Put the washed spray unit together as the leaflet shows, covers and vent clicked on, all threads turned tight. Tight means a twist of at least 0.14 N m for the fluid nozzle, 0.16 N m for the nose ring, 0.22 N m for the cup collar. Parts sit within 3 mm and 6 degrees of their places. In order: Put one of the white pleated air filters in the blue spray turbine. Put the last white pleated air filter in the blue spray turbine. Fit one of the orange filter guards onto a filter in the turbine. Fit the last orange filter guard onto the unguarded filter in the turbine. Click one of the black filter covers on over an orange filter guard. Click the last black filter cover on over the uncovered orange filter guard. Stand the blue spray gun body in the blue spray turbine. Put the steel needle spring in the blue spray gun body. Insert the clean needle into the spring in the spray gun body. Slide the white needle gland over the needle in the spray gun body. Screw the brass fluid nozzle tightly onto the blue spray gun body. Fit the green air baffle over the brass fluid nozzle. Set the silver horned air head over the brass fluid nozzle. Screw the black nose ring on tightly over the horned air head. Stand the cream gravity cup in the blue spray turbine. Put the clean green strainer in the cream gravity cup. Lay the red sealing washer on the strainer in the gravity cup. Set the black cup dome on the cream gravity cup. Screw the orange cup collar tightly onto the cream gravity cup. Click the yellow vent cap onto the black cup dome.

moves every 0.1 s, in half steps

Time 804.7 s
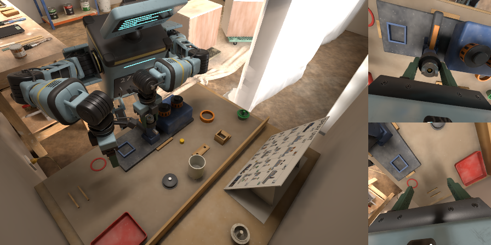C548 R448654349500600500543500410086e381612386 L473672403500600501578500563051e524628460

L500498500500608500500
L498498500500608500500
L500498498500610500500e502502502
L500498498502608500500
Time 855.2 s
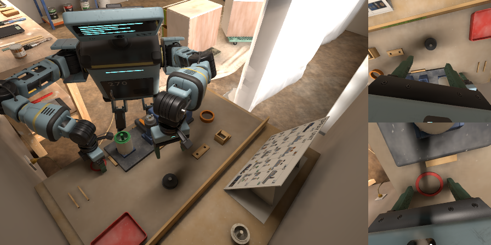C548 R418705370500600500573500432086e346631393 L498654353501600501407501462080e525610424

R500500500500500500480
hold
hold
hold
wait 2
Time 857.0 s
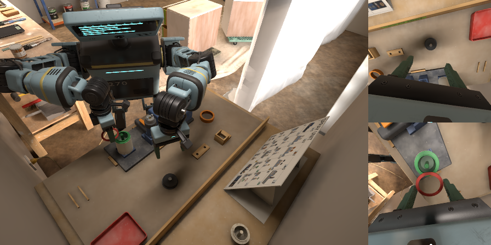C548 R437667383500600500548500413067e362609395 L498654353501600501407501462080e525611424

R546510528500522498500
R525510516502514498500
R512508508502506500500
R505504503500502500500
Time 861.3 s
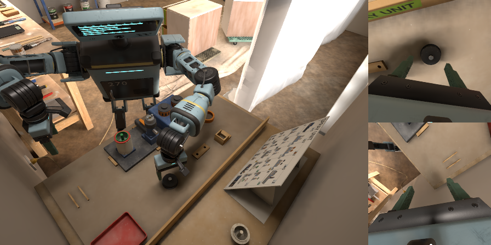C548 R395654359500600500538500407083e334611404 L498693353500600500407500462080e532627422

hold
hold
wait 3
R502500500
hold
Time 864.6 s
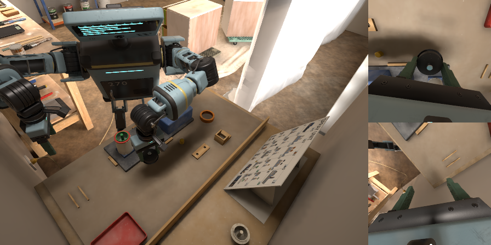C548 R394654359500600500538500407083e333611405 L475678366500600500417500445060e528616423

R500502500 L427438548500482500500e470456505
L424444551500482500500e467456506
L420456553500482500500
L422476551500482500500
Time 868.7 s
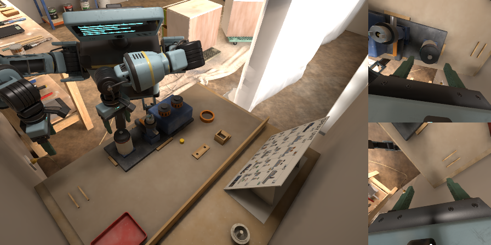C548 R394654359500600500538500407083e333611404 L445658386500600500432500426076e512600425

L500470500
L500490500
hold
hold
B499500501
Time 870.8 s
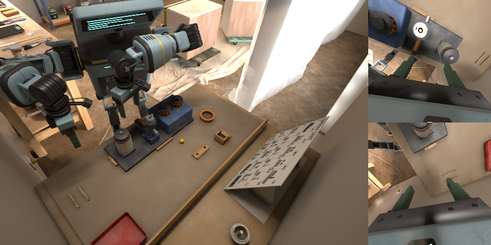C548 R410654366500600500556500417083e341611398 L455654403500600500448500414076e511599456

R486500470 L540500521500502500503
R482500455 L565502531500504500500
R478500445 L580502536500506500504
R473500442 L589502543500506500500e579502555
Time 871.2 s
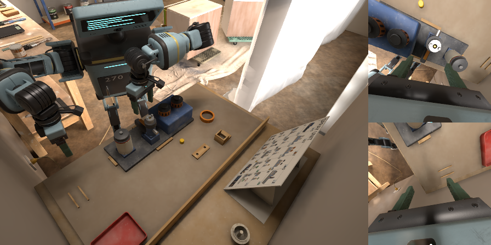C548 R405654356500600500556500417083e342612398 L469655410500600499445499416080e524599462

R474500448 L594504546502506500500e576504561
R481500461 L596506547502506500500e575512564
R487500474 L596512545502506500505e573520566
R493498485 L593522544500506500500e569526567
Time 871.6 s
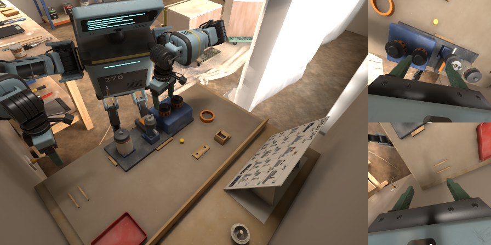C548 R402654348500600500556500417083e344613397 L490657420500600500442500419085e540602476

L590534545500506500500e565534565
L587542543500506500500e559538566
L587546541502506500505e553540568
L587548541502506500500e547544567
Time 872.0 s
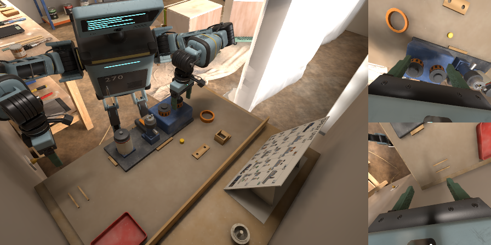C548 R401654348500600500556500417083e344613397 L509666430499600500438500422090e553610491

L584548539500506500500e541544568
L583550540500506500500e537546570
L581554540500506500504e531546570
L576560537e524544563
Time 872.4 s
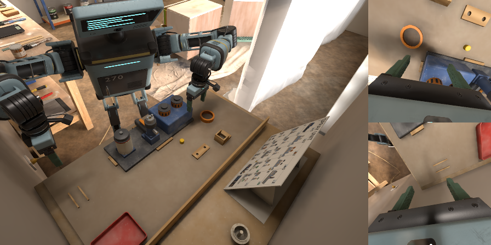C548 R401654348500600500556500417083e344613397 L527678439499600500434499424094e562620506

L571566534500504498500
L564566529502504498500
L553558525500504500503
L540544517500502500500
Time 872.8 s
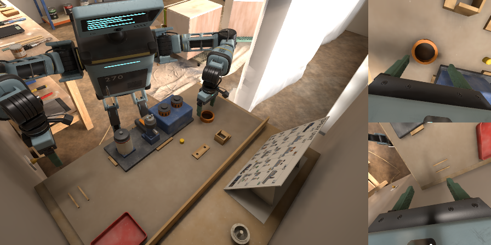C548 R401654348500600500556500417083e344613397 L540691445499600500432500426097e565629517

L526528511
L513514504
L504506501500502500500
hold
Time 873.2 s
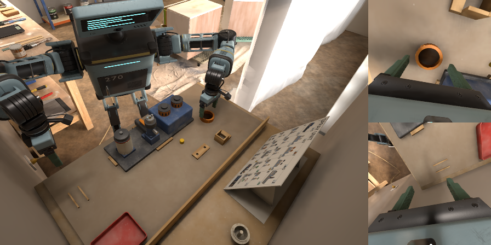C548 R401654348500600500556500417083e344613397 L543694446500600500432500427097e565631519

hold
hold
hold
L500500500
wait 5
R500500498
hold
hold
hold
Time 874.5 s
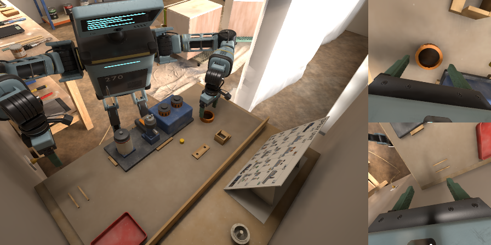C548 R401654348500600500556500417083e344613397 L543694446500600500432500427097e565631520

L500514502
L500528502
L500536502
L500536500
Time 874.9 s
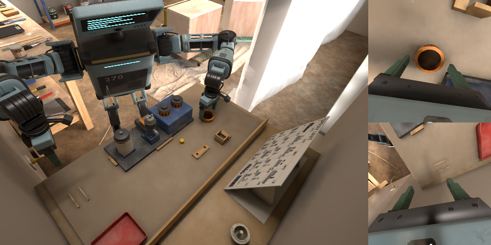C548 R401654348500600500556500417083e344613397 L543699446500600500432500427097e565633519

L500530500
L502520500
L500510500
hold
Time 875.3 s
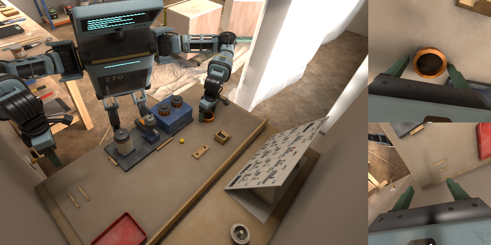C548 R401654348500600500556500417083e344613397 L543704446500600500432500427097e566634519

hold
L500500500500500500477
hold
hold
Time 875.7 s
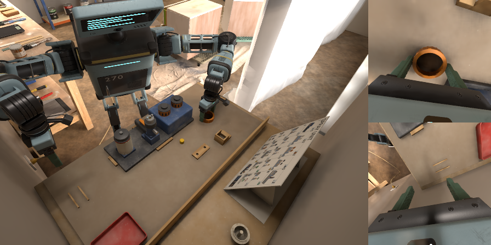C548 R401654348500600500556500417083e344613397 L543704446500600500432500427078e566634519

hold
hold
L500500500500500500496
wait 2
L500480500e498488500
L496458499500498500500e496478501
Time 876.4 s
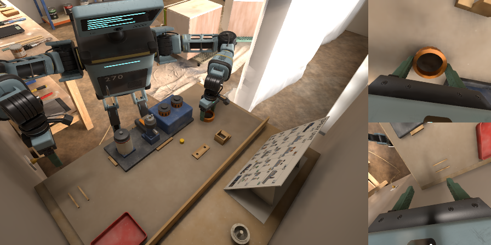C548 R401654347500600500556500417083e344613397 L543701446500600500432500427078e566633519

L486434492500496500500
L475416488500492500500
L466402480500488498500
L456404473502486500500
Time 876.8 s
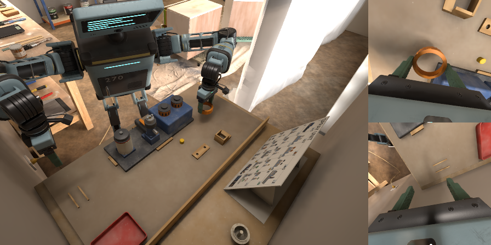C548 R401654348500600500556500417083e344614397 L537682443500600500437500422078e564627516

L443416464500482500500
L427430456500476500500e478446435
L418444450500472500500e470444424
L413456447500470500500e463448421
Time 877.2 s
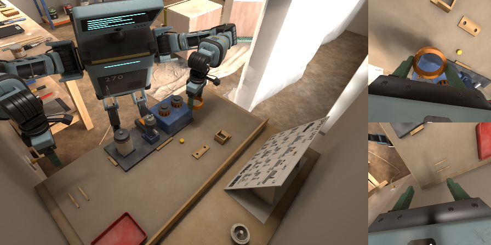C548 R401654348500600500556500417083e344613397 L521668433501600500453501412078e560616502

L411460447500470502500e457454420
R500498500 L411458445498470502500e449454424
L411458445498470500500
L411460447500470500500
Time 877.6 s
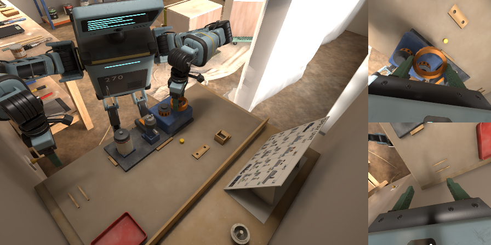C548 R401654348500600500556500417083e344613397 L501659421500600500474500404078e549606485

L409464446500470500500
L408472444500470500500e425466433
L408482442498468500500e421472435
L406492442498468500500e417482436
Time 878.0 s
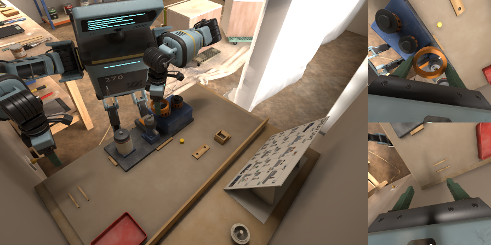C548 R401654348500600500556500417083e344613397 L481653408500600500497500400078e532599470

L404498440498468500500e413490439
L404504440498468500500e408496440
L404512442498468500500e406506444
L408522444498470500500e407516448
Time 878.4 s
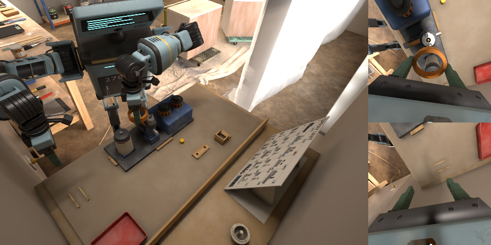C548 R401654348500600500556500417083e344613397 L460655396501600500521500402078e512598456

L419532448498474500500e414524455
L431536454498478502500e426526463
L449534467500484502500
L468524479500488500500
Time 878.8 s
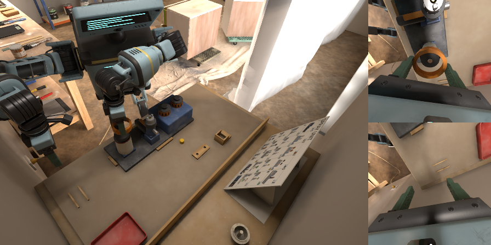C548 R401654347500600500556500417083e344613397 L446662387500600501536501407078e496604448

L486514490
L495504497498498500500
hold
hold
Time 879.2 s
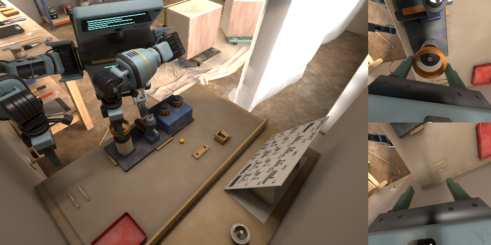C548 R401654348500600500556500417083e344613397 L445663386500600500537500407078e493605447

hold
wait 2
L500508498
L500516498
L500518498
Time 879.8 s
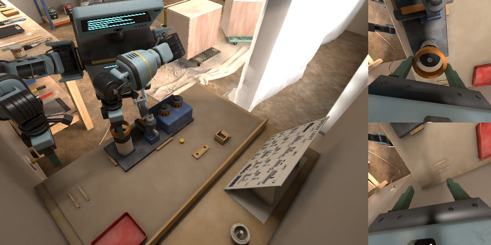C548 R401654348500600500556500417083e344613397 L445665386500600500537500407078e494606447

L502518498
L502526500
L500534500
L500534500
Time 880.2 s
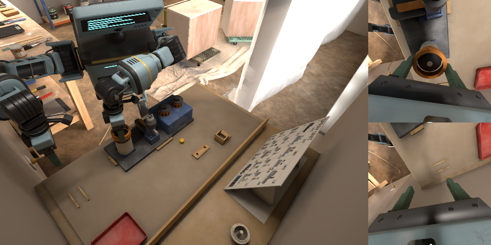C548 R401654348500600500556500417083e344613397 L445672386500600500537500407078e494608446

L500528500
L500516500
L500506500
hold
hold
L500500500
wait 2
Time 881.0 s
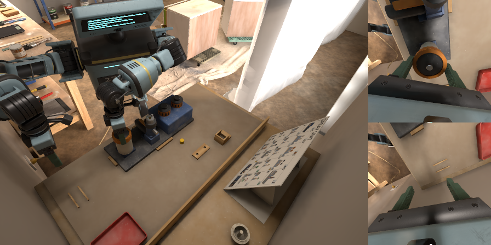C548 R401654348500600500556500417083e344613397 L445675386500600500537500407078e495610445

L500504500
L500510500
hold
L500504500
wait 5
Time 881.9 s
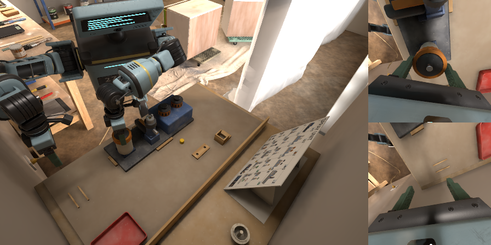C548 R401654348500600500556500417083e344613397 L445675386500600500537500407078e495610445

L500506500500500500510
L500506500500500500506
hold
L500498500
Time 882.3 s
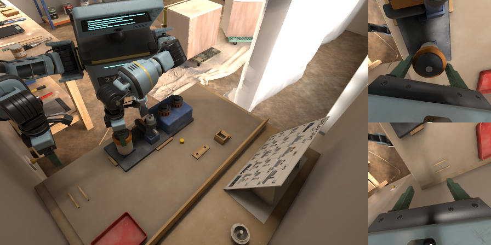C548 R401654347500600500556500417083e344613397 L445676386500600500537500407084e495611444

L500500500
L500502500e496494501
L500504500
L500502500
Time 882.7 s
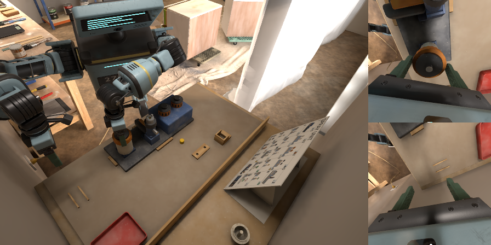C548 R401654348500600500556500417083e344613397 L445677386500600500537500407084e495610445

hold
hold
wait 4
L500502500500518500490
L500502500500542500500
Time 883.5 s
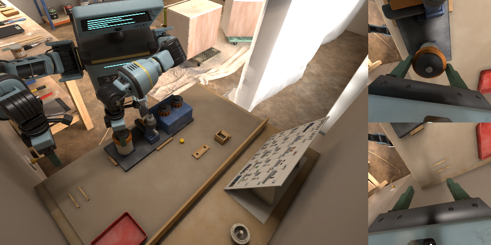C548 R401654348500600500556500417083e344613397 L445677386500600500533500406083e495611444

L500502500500572500500
L500502500502596498500e503516495
L500502500502606498500
L498502500500608500500e505514495
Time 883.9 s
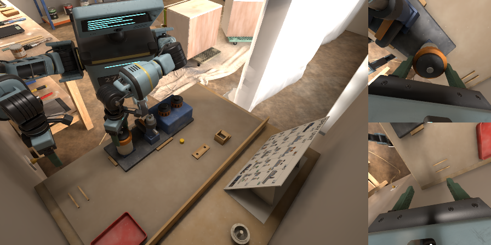C548 R401654348500600500556500417083e344613397 L445677386500600500469500405078e496614443

L500502500500606500500
L500502500502608500500
L500502500502608500500e503514495
L500502500502606500500
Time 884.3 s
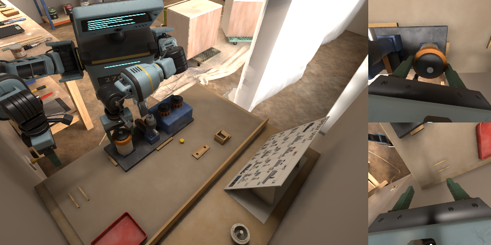C548 R401654348500600500556500417083e344613397 L445677386500600500411500455078e498617443

L500502500500608500500
L500502500500608500500e506514497
L500502500500606498500
L498502500500606498500
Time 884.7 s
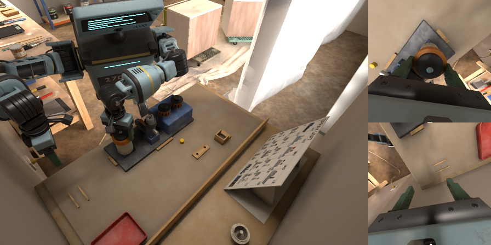C548 R401654348500600500556500417083e344613397 L445677386500600500406500533078e499620442

L500502500500608498500e502508498
L500502500500608500500
L500502500500608498500
L500502498500608498500e500508498
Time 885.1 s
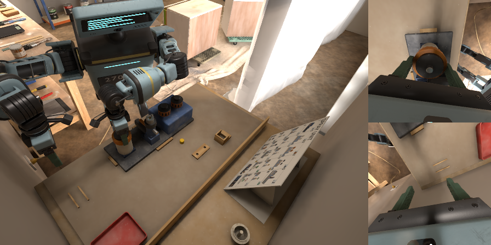C548 R401654348500600500556500417083e344613397 L445677387500600500458500591078e500623441

L500502498500608498500
L500502498500606498500
L500502498500606500500e500510498
L500502498500606500500
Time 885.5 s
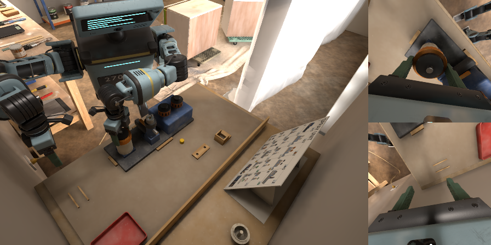C548 R401654348500600500556500417083e344613397 L445677387500600501536499593078e500625441

L500502498500608500500
L500502498500608500500e502506500
L500502498500608500500
L500502498498606500500
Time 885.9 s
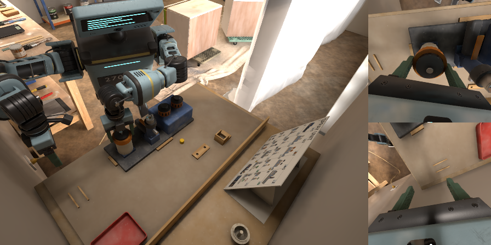C548 R401654348500600500556500417083e344613397 L446677386500600501592499539078e500627441

L500500498500606500500e500506498
L500500498500608500500
L500500498500608500500e502506500
L500500500500602500500
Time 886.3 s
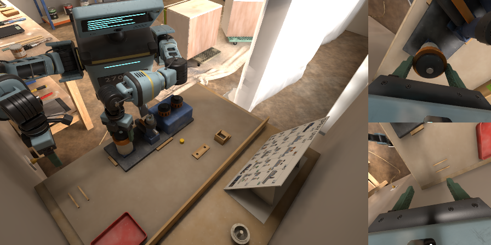C548 R401654348500600500556500417083e344613397 L445678386500600500592500461078e500628440

L500500500500562500500
L500500498500522500500
hold
hold
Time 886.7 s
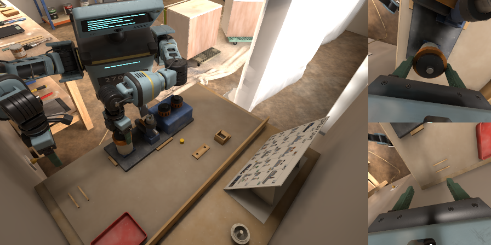C548 R401654348500600500556500417083e344613397 L445678386500600501578501437078e500629440

L500500500498480500510
L500500500498456500507e502492502
L500500500500428500500
L500500502500404500500
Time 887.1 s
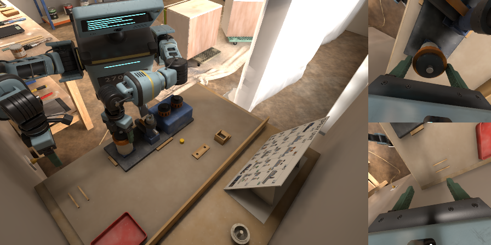C548 R401654348500600500556500417083e344613397 L445677386500600500593500463085e500628440

L500502502500392500500e500490502
L500500500498390500500
L500500500498388500500
L500500500500388500500e500492502
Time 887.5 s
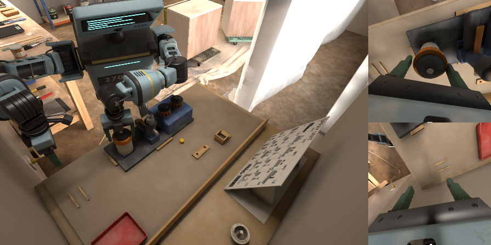C548 R401654348500600500556500417083e344613397 L445678386500600500590500543085e500627441

L500500500500390502500
L500500500498390500500
L500500502498390500500e500490502
L498500500500390500500
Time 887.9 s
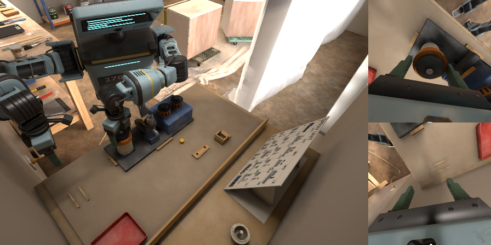C548 R401654348500600500556500417083e344613397 L445678386500600500530500595085e500625441

Re500498502 L498500500500388502500e496486503
L500504500500388502500
L502498500498390500500
L500496500498390500500e499484504
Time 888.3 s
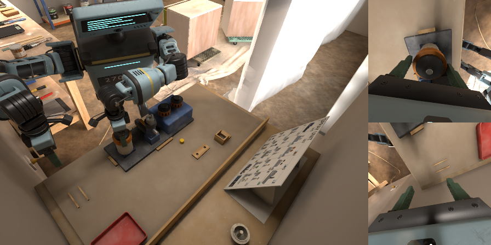C548 R401654348500600500556500417083e344613397 L445678386500600500450500587085e499623441

L500500500500390502500
L500500500500390502500
L500502500500390500500e496490503
L500500500498390500500
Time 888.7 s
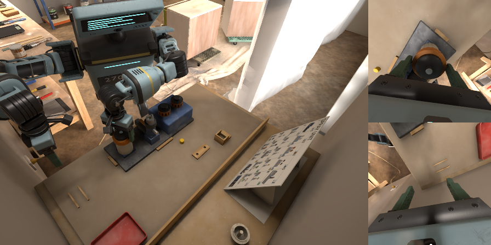C548 R401654347500600500556500417083e344613397 L445678386500600500403500523085e499620442

L500500500498390500500e494482503
L500500500500388500500
L500500500500388502500
L500500500498396502500e497482505
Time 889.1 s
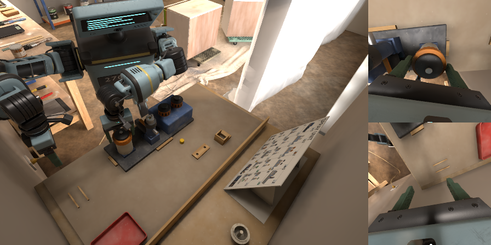C548 R401654348500600500556500417083e344612397 L445678386500600500417500444085e498618442

L502500500498434500500
hold
hold
R500500500
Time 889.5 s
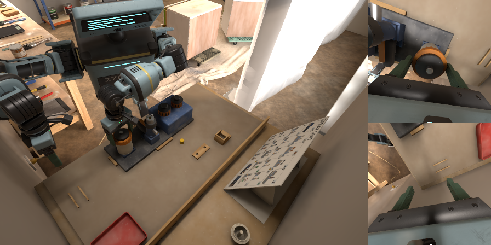C548 R401654348500600500556500417083e344613397 L445678386500600500437500422085e497615443

L500500500500504500489
L500498500500520500500
L500500500502542500500
L500500500502570500500
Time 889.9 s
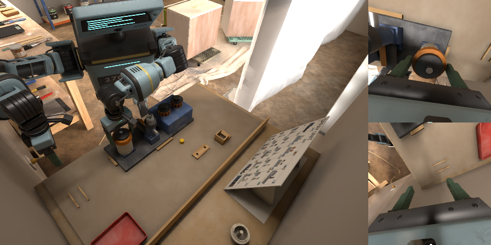C548 R401654348500600500556500417083e344613397 L445677386500600500426500433085e498616443

L500502500500596500500e506512497
L500500500500608500500
L500500500500610498500
L500500498500610498500e504514497
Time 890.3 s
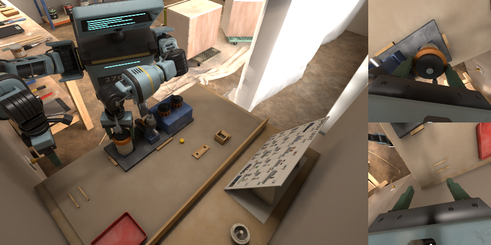C548 R401654348500600500556500417083e344613397 L445678386500600500400500503078e499620442

L500500498502610500500
L502500500502612500500e502510498
L500500500500610498500
L500500500500610498500
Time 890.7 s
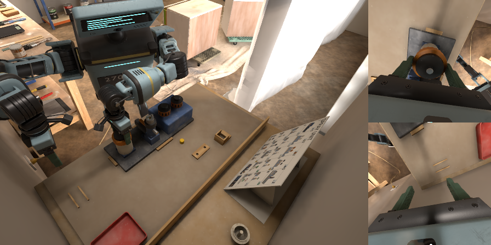C548 R401654348500600500556500417083e344612397 L445678386499600500434499575078e499622441

L502500500500610498500e499510496
L502500498500610498500
L502500498500612498500e500504500
L500500498500610498500
